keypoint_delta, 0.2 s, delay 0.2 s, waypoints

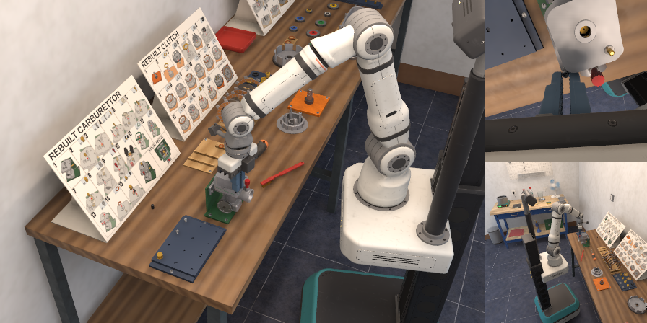R -9 1122 1189, 0 100 0, 63 0 78, 8. Base. Camera 2119, 0 66 75, 100 0 0

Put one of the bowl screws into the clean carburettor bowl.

R499504500504499503498499496 B500500500
